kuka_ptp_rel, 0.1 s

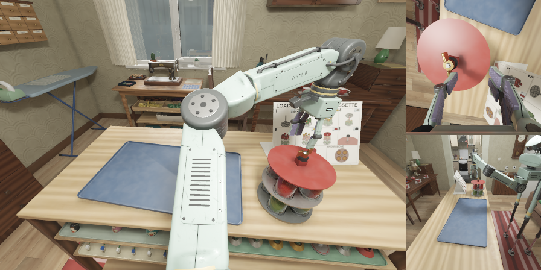R joints -10 116 81 75 -114 -105 8, 696 -289 259, 0 1 -100, 98 20 0, 65. Torso joints 618. Base. Camera 244 6 565, 82 6 -57, 7 -100 0

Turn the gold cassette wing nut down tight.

PTP_REL {A1 -0.74, A2 0.08, A3 -0.75, A4 2.18, A5 -0.58, A6 0.15, A7 -2.20}
GRIP(65.5)
